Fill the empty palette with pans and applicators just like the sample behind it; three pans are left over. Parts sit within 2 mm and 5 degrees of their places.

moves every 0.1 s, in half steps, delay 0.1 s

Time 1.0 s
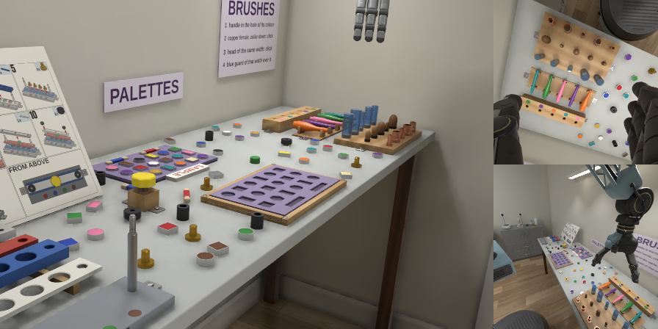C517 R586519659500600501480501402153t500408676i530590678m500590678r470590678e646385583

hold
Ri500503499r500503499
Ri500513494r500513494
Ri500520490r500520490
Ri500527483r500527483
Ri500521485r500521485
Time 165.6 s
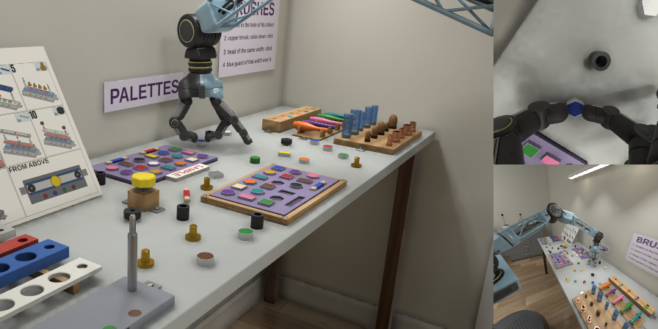C517 R475591604506600501599494514017t500478658i530616664m500518660r470616664e549472533

R532476427500470500500
R538474413500464500500
R542478406501462499500
R545482403501460499500
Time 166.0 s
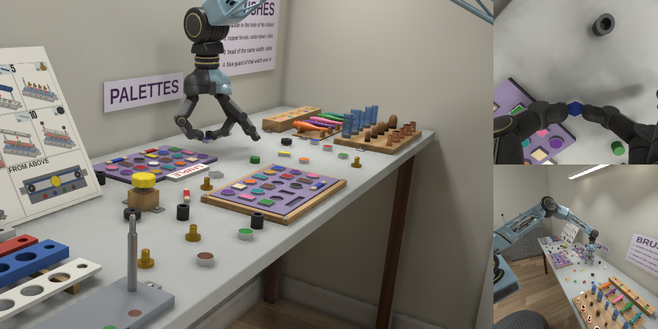C517 R480587591505600502595495532017t500478658i530616664m500518660r470616664e554461523

R544486402500460497500
R544486402499460499500
R544490402499460499500
R544492402500460500500
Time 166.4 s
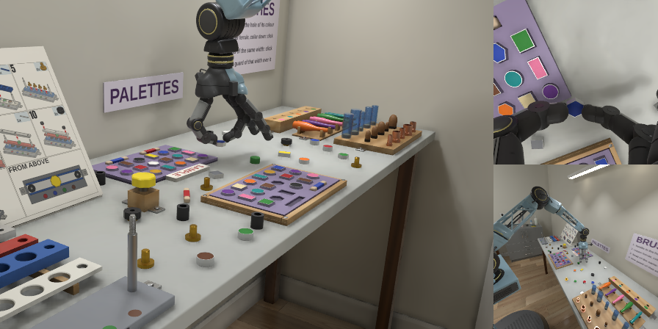C517 R489583572504600504582494557017t500478658i530616664m500518660r470616664e562448511

R542494403500460500500
R544496404500462497500
R545498403500462497500
R544498402499460499500
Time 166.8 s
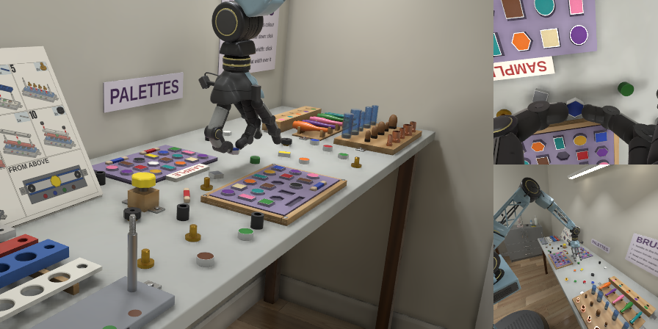C517 R498582552503600505563494578017t500478658i530616664m500518660r470616664e570437502

R544498402500460500500
R544502404500460500500
R545506403499462499500
R545506403499462499500
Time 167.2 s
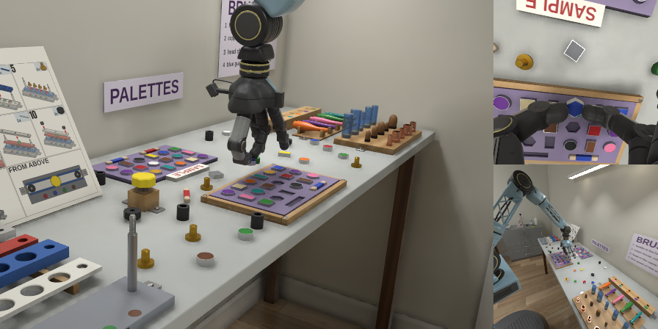C517 R506582532501600506539494592017t500478658i530616664m500518660r470616664e579430495

R544508404499462499500
R542512406499462499500
R535514421499468499500
R526514441500474500500
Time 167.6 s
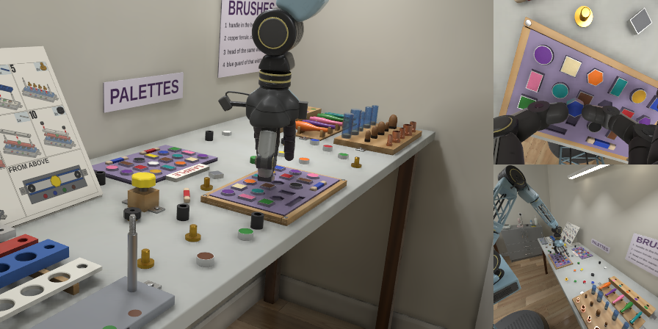C517 R515584513500600506513494599017t500478658i530616664m500518660r470616664e586426489

R515508469500486500500
R507504487
hold
hold
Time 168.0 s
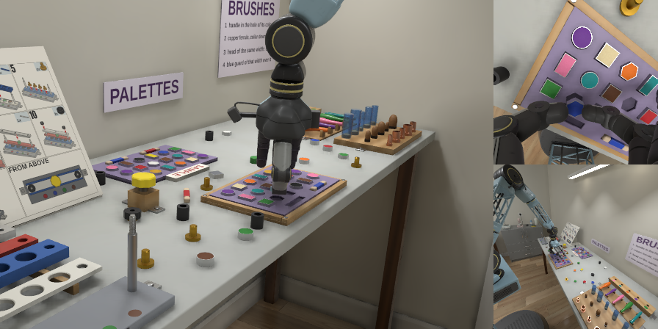C517 R518586504499600506501494600017t500478658i530616664m500518660r470616664e588425486

hold
R499510501
R499520501
R500524500
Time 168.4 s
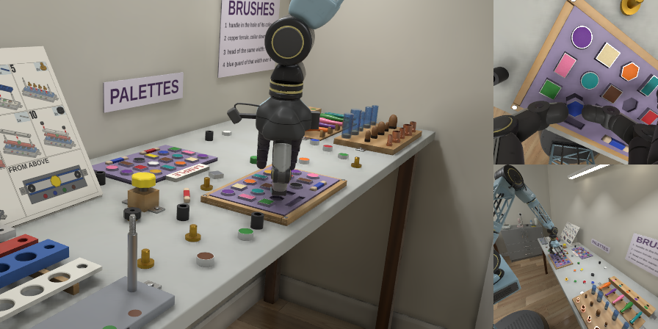C517 R518587504500600506501494600017t500478658i530616664m500518660r470616664e587425486

R500516500
R501508499
hold
hold
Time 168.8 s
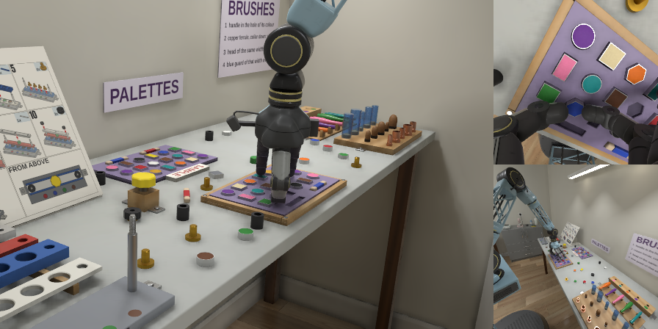C517 R518590504500600506501494600017t500478658i530616664m500518660r470616664e585427486

hold
Rm500499499
R500498500t500501500m500499500
R500496500t500499500m500501500
R500494500
R500488500t500498500m500502500
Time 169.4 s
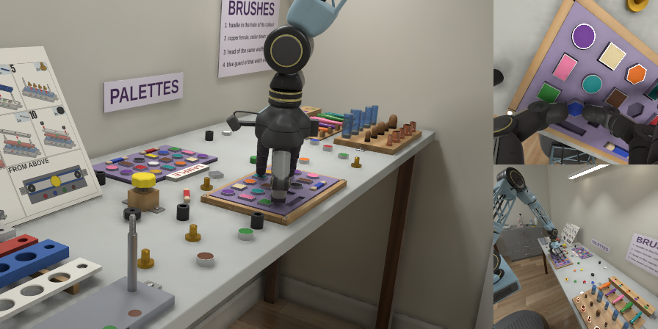C517 R518590504500600506501494600017t500478658i530616664m500518660r470616664e585427486

R499482504500498500500i500504497m500502500r500504497
R497480520500490500500t500498500i500506495m500503500r500506495
R492482541500480500500i500507495r500507495
R486484563500472500500i500505496r500505496
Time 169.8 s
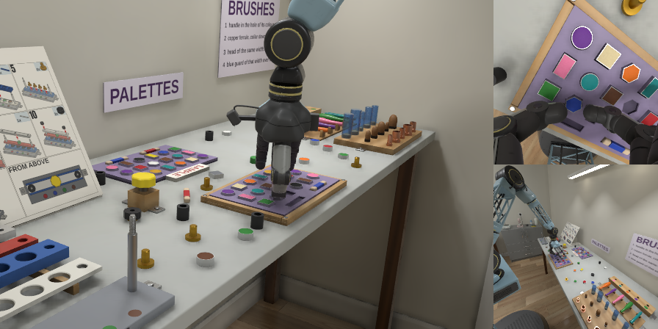C517 R518587505499600506498494600021t500476658i530619662m500521660r470619661e586425487

R483484575500466500500i500503497
R482484582500462500500
R482486582500462500500i500501499r500504497
R480488583500462500500
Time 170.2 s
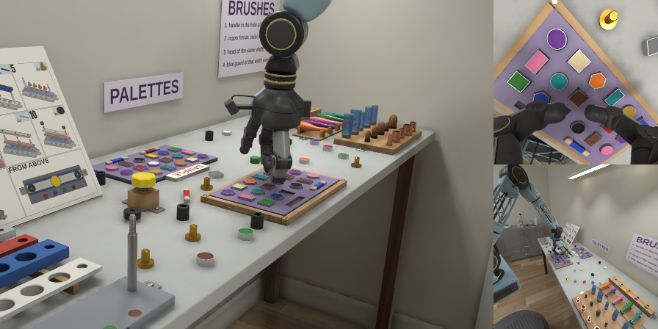C517 R515584519498600506476494597023t500476657i530623658m500522660r470621660e585423498

R482490585500462500500r500503497
R482492585499462501500
R483494583499462501500
R482494582501462501500
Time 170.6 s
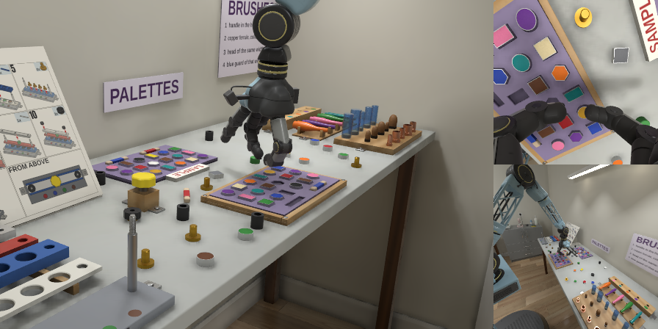C517 R512582536497600505451494587023t500476657i530624657m500522660r470625657e584423512

R483496583501462501500
R482496582500462500500
R482496585500464500500
R482498585500464500500
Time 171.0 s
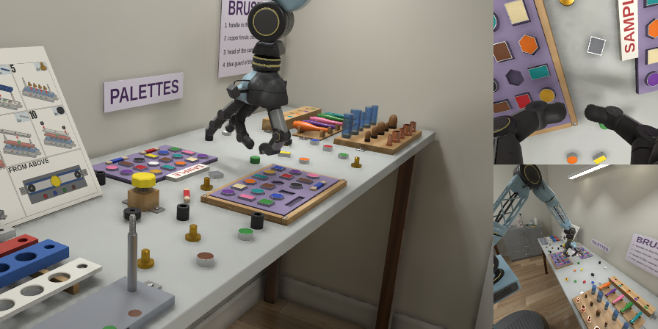C517 R508581553495600505429493570023t500476657i530624657m500522660r470625657e583424526

R482498582499462501500
R482500585499462501500
R482500585500462500500
R483500583500462500500
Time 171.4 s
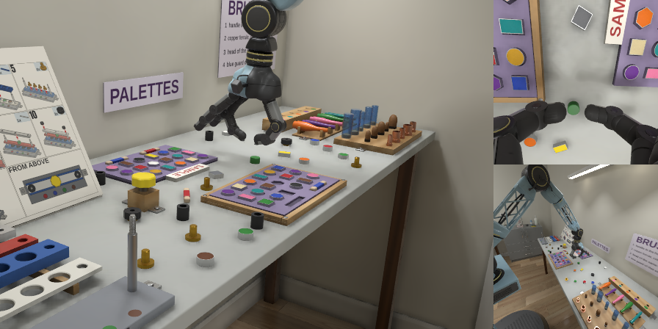C517 R505581570494600503413494549023t500476657i530624657m500522660r470625657e582427540

R480502583501462501500
R482502585501464501500
R480502583500464500500
R483504583500462500500
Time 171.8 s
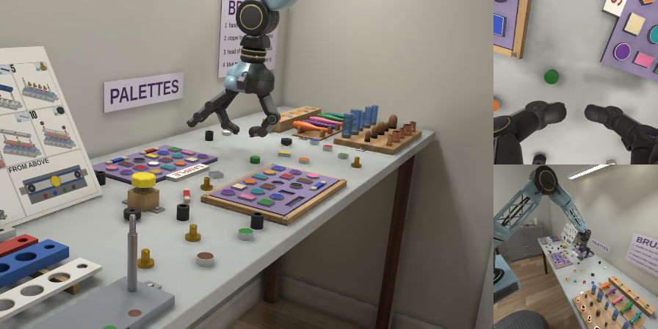C517 R501581587494600502403494524023t500476657i530624657m500522660r470625657e582432554

R482504585499462501500
R483504583499462501500
R480504583501462501500
R480506583501462501500
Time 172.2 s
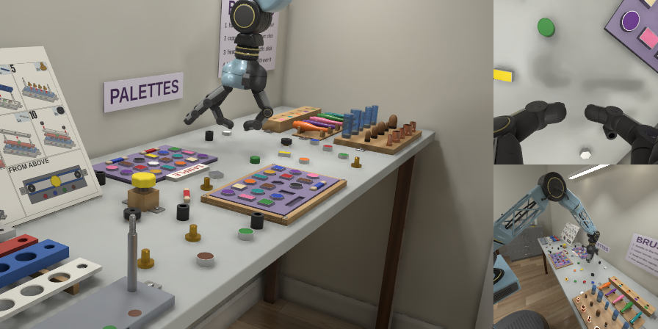C517 R498582604494600500400494498023t500476657i530624657m500522660r470625657e583438568

R482506582500462500500
R482508585499464501500
R480510583500464503500
R482512582501462501500
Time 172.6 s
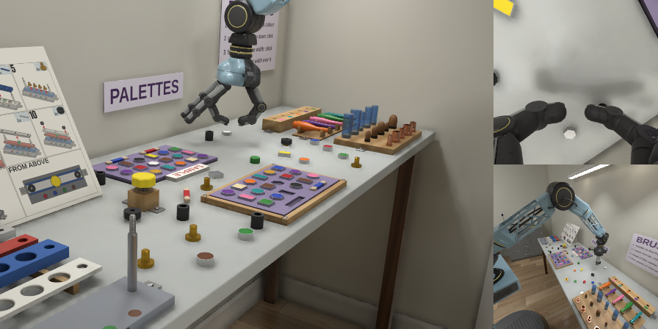C517 R494583621495600498404494471023t500476657i530624657m500522660r470625657e583447580

R482512579501462501500
R485512568500468500500
R489510552500478500500
R494506528501488501500
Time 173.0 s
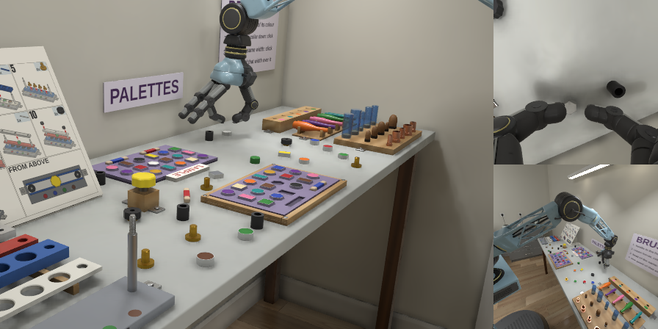C517 R491585637495600497415494448023t500476658i530624657m500522660r470625657e583459591

hold
hold
hold
hold
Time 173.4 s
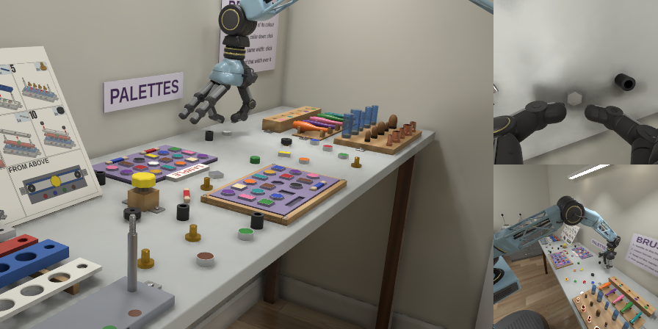C517 R490586640495600497418494443023t500476657i530624657m500522660r470625657e583462593

R499518499500500500500
R499536499
R499542499
R500528500
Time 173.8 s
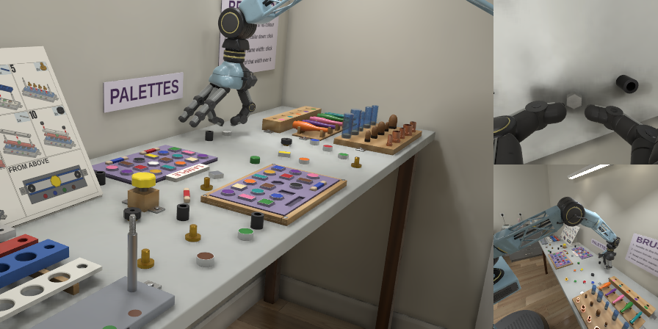C517 R490589640495600497418494443023t500476657i530624657m500522660r470625657e582464593

hold
hold
hold
R501500499t500502501m500498500
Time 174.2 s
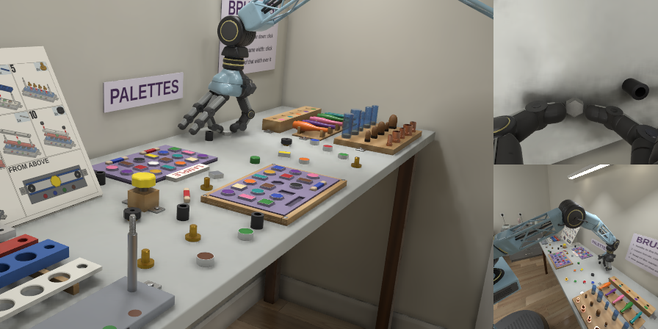C517 R490593640495600497418494443023t500476657i530624657m500522660r470625657e581466594

Rt500505501m500495500
Rt500505500m500495500
Rt500505500m500495500
Rt500500499m500498499r500499501
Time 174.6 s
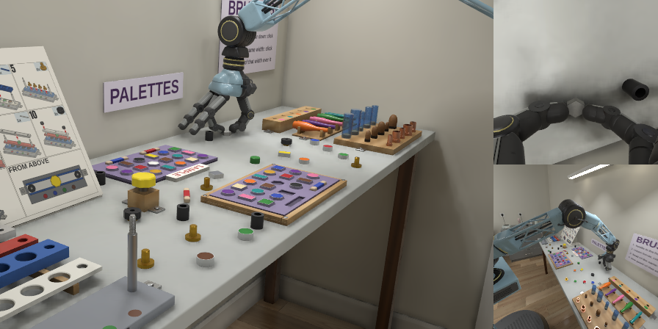C517 R490593640495600497418494443017t500479658i530624657m500519661r470625657e581465594

Ri500496503r500496504
Ri500494505r500494505
hold
Rt500501500i500496504m500498499
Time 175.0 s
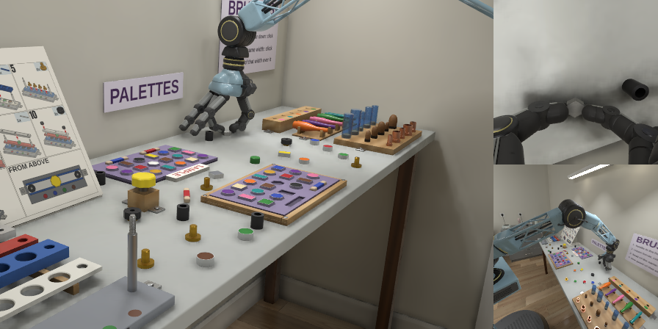C517 R490593640495600497418494443017t500478658i530620660m500518660r470620661e581465594

Ri500497503r500497502
hold
Ri500499500r500498502
R500498500
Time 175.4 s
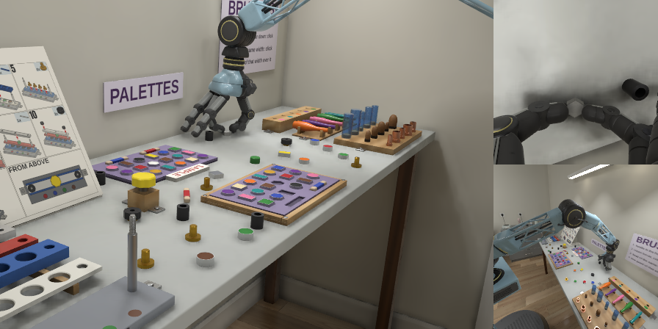C517 R490593640495600497418494443017t500478658i530617664m500518660r470617663e581465594

R500496500i500499500r500499501
R500492500
R500486500
R504480487
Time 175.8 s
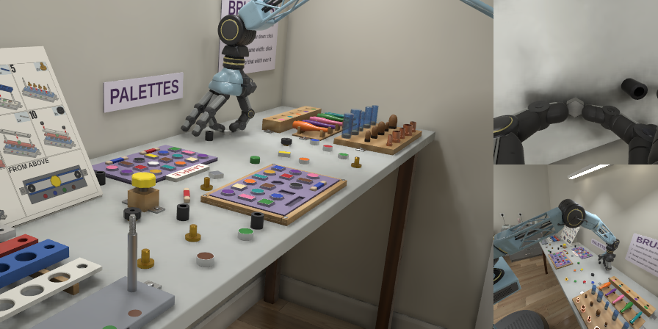C517 R490592640495600497418494443017t500478658i530616664m500518660r470616664e581465594

R510478462
R518476432500502500500
R525476408
R530476396
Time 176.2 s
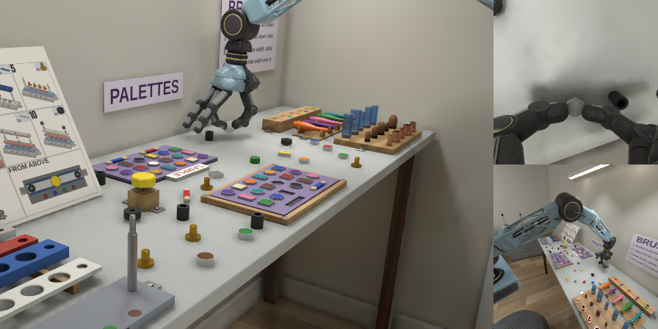C517 R492588631494600497417494444017t500478658i530616664m500518660r470616664e583458590

R530480390499502499500
R530484390
R531488392499504499500
R533488390
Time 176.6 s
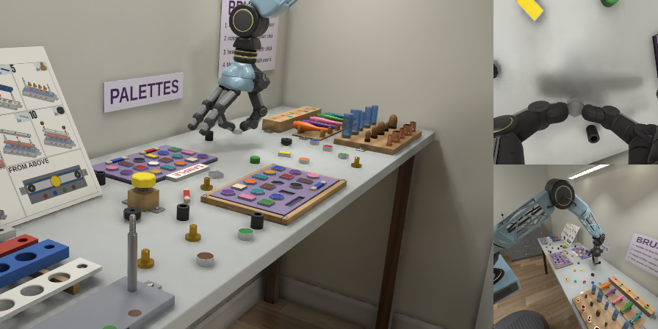C517 R498584609494600497417494445017t500478658i530616664m500518660r470616664e586444580

R531490389
R530492390499502499500
R530494390
R531496392500504500500
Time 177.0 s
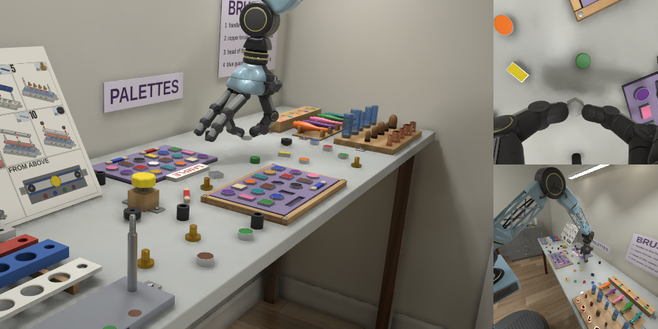C517 R504582587494600497416494447017t500478658i530616664m500518660r470616664e588434568

R531498392
R530500390499502499500
R530502390499502499500
R531504389
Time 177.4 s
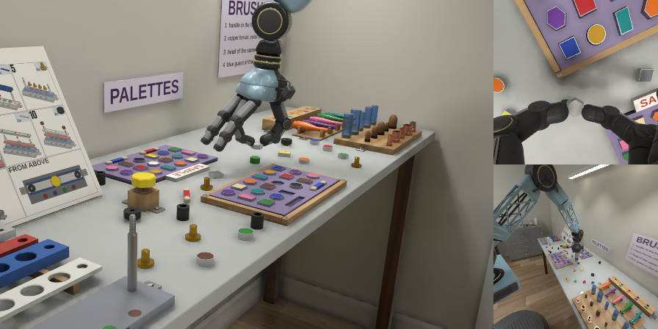C517 R510582564494600497415494448017t500478658i530616664m500518660r470616664e589427556

R531504389500502500500
R530508390499502499500
R530512393499502499500
R528514403499502499500
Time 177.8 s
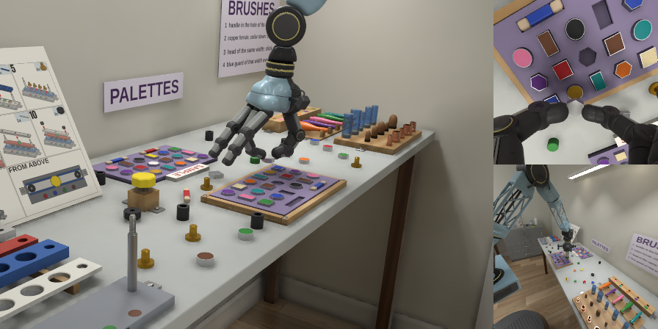C517 R516584542494600497414494450017t500478658i530616664m500518660r470616664e589422544

R524514421
R515510449
R506506477
hold
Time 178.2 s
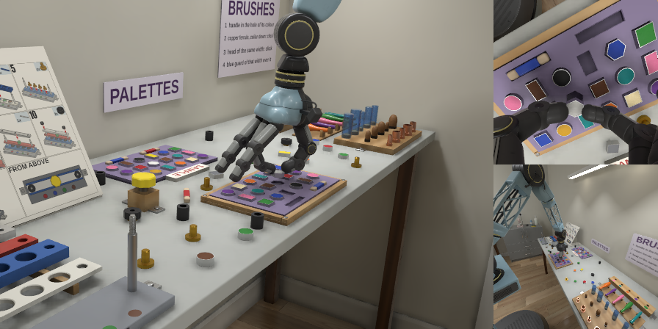C517 R520586528494600497413494450017t500478658i530616664m500518660r470616664e588421535

hold
hold
R500510500
R500520500500502500500
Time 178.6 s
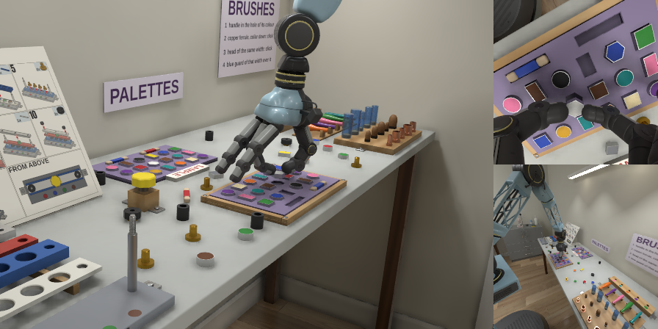C517 R520586528494600497413494450017t500478658i530616664m500518660r470616664e588421535

R500522500
R500516500
R500508500
hold
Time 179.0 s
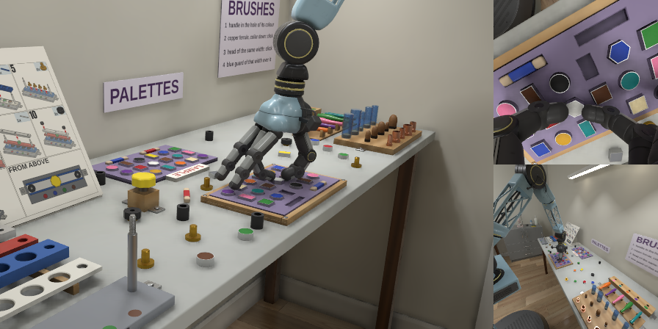C517 R520590528494600497413494451017t500478658i530616664m500518660r470616664e585423535

hold
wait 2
R499498501t500501500m500499500
Rt500499500m500501500
R500494500
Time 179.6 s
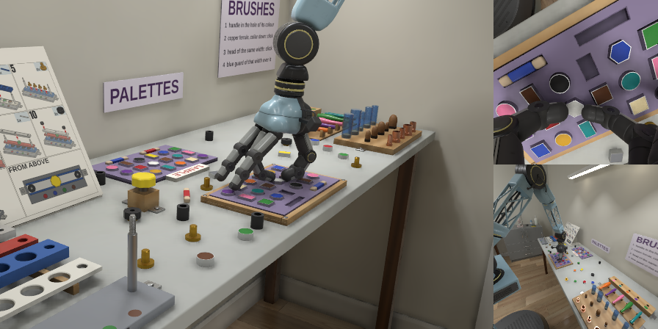C517 R520590528494600497413494451017t500478658i530616664m500518660r470616664e585423535

R500488500t500498500m500502500
R501480504t500499500i500504497m500502500r500504497
R504476524500508500500t500496499i500506495m500505500r500506495
R506472547500516500500i500507495m500506500r500507494
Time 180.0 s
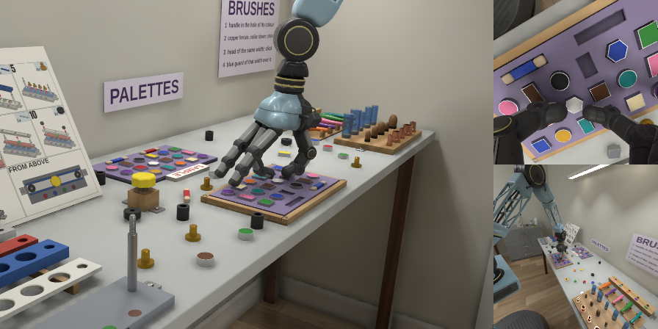C517 R520588528494600497413494451020t500477658i530616663m500519660r470617664e587422535

R507472576500524500500i500505496
R510474596500528500500t500498500i500503498r500503497
R513482608500532500500r500502498
R513486608500532500500i500501499
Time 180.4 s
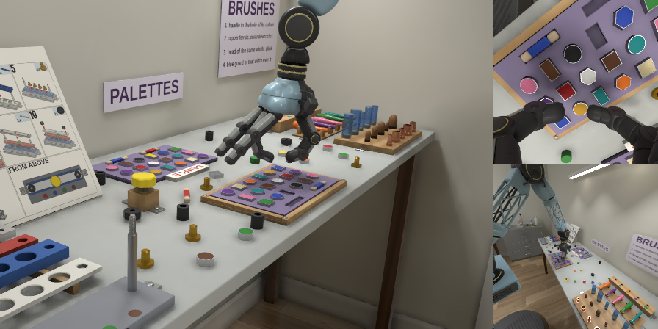C517 R521583542494600498407493464028t500474657i530624658m500525660r470623658e592419539

R513492608500532500500
R511498609500532500500
R511504609500534500500i500503497
R511510606501532499500
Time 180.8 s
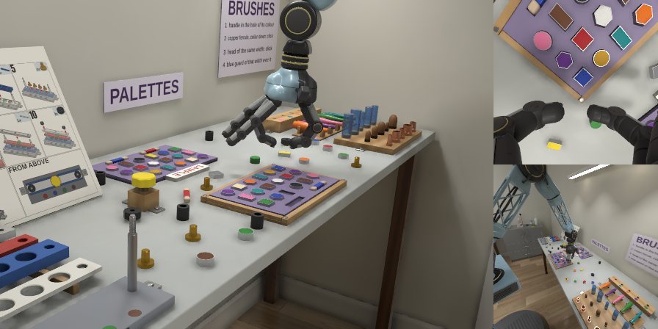C517 R524581564493600499401493486029t500473658i530622660m500525660r470624657e595419548

R511514606501532499500
R511518603501532499500
R510520588501526501500
R506520564501520501500
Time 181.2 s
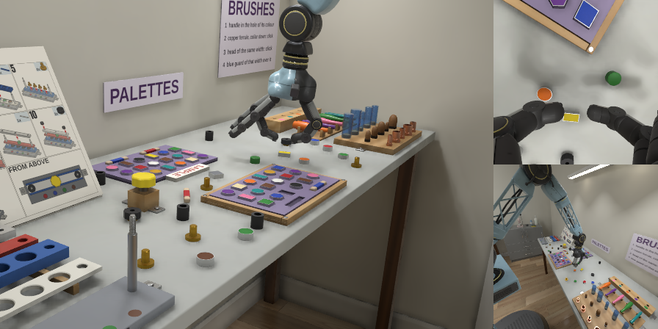C517 R526583585494600500401494509030t500473658i530622659m500525660r470624657e595422556

R504514533
R501506513
hold
hold
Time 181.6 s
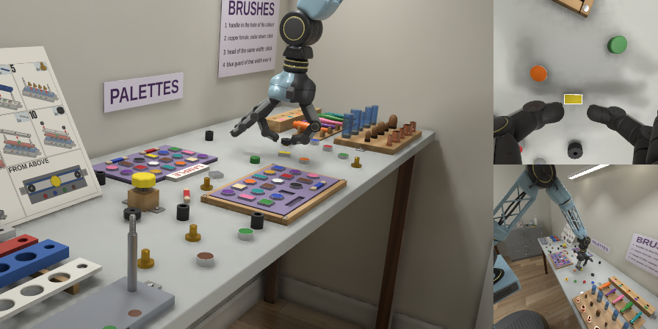C517 R527586594494600501402493518030t500473658i530622659m500525660r470624657e594425560

hold
R500518497
R500534497
R500540500
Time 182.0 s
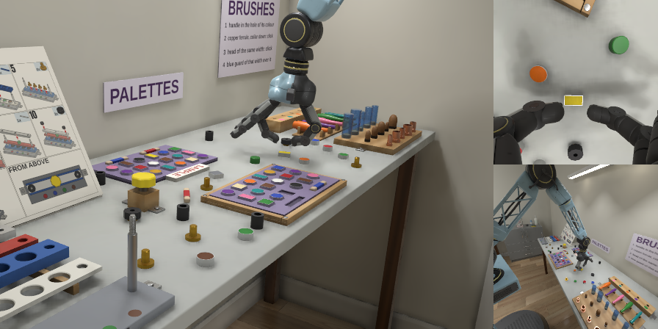C517 R528588594493600502402493518030t500473658i530622659m500525660r470624657e593425560

R500526500
R500512500
R500504500
hold
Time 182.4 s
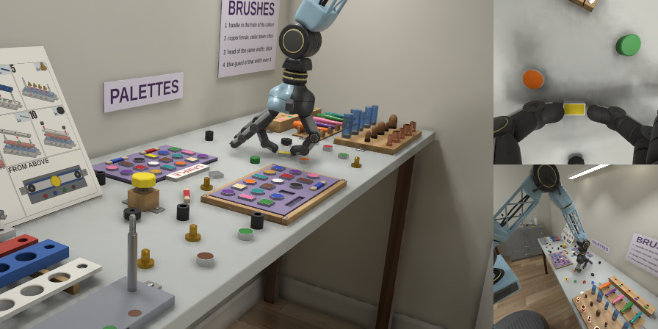C517 R527593594494600502402493518030t500473658i530622659m500525660r470624657e590429562

Rt500502500i500503498m500498500
Rt500505500m500495500
hold
Rt500504500m500495500
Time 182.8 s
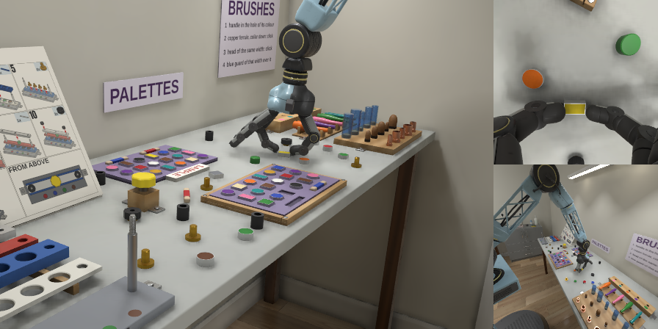C517 R527593594493600502402493518024t500475658i530624658m500522660r470624657e590429562

Rt500498500m500499500
Rt500499499i500497502m500498498r500497503
Ri500495505r500496504
Rt500501499i500495504m500498499r500494505
Ri500494505r500495504
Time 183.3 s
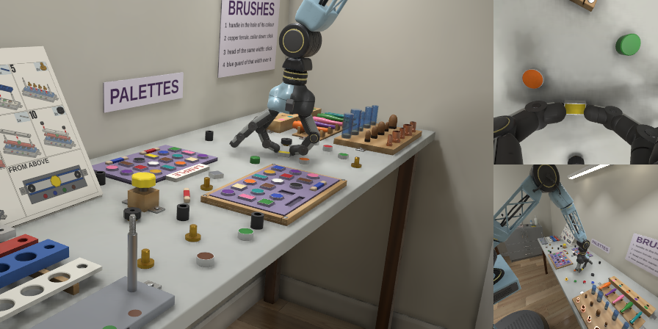C517 R527593594493600502402493518023t500475658i530622659m500521659r470622659e590429562

Ri500498501m500498500
Ri500503497r500497502
hold
hold
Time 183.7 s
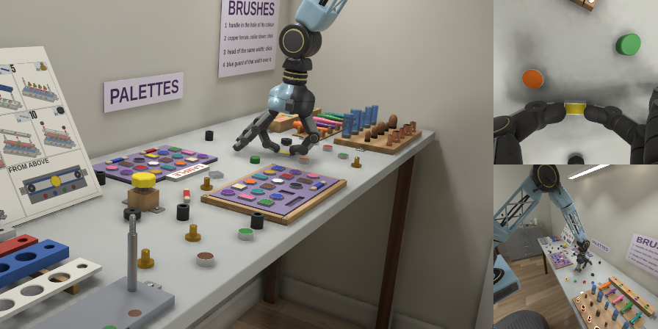C517 R527593594493600502402493518023t500475657i530614666m500521660r470617663e590429562

R500496500
R500490500
R500486500
R500482486
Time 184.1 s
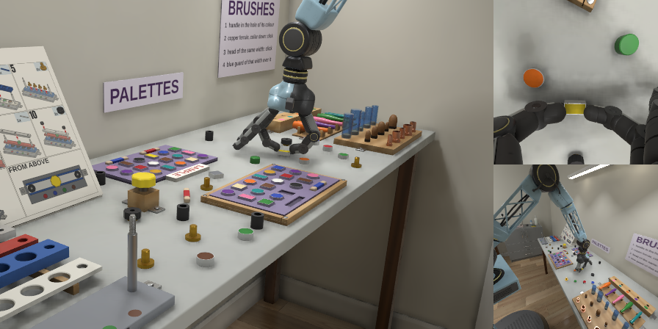C517 R527592594493600502402493518023t500475657i530614666m500521660r470615664e590428562

R499476462500504500500
R497470433500508500500
R496470409500512500500
R496476395500514500500
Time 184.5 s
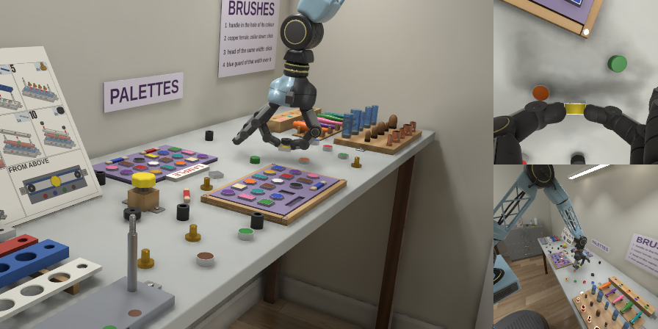C517 R527587585493600502403493521023t500475657i530614666m500521660r470615664e592424556

R496478390500514500500
R496482387500514497500
R497488388500514497500
R493492387499514499500
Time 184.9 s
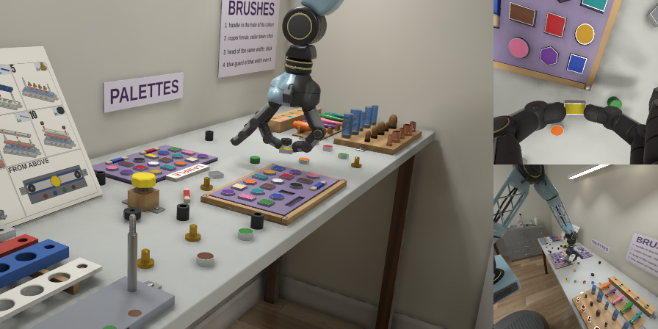C517 R526583562494600502405493531023t500475657i530614666m500521660r470615664e592419540

R494496388500514500500
R496500387500514500500
R496504387500514500500
R496506387499514499500
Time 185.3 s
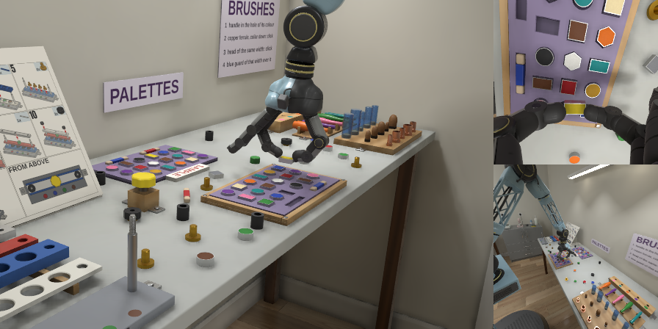C517 R525582539494600503409493541023t500475657i530614666m500521660r470615664e592417525

R496510390499512499500
R494514400500512500500
R497518419499510501500
R498514449499506501500
